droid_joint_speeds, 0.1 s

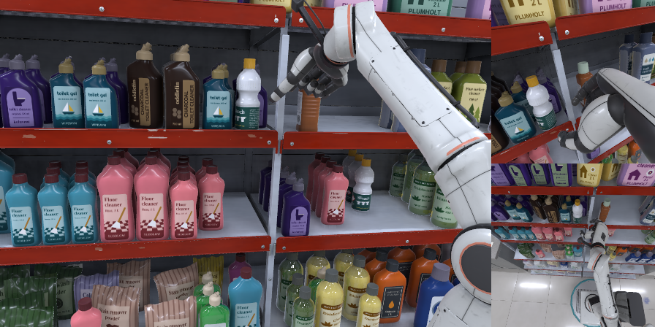R joints 69 -21 72 -46 77 50, 172 -450 1491, 45 -61 -65, -66 -72 22, 42, tips 21 22 177, 21 110 178, 9 62 106, -14 57 94, -30 56 85. Torso joints 396. Camera 439 440 1553, -19 -95 -26, -98 18 4

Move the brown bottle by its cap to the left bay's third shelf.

[0.08, 0.03, -0.02, -0.41, 0.03, 0.69, 0.69, 0.000, 0.000, 0.000, 0.000, 0.000, 0.000, 0.000, 0.000, 0.000, 0.000, 0.000, 0.000, 0.000, 0.000, 0.000, 0.000]
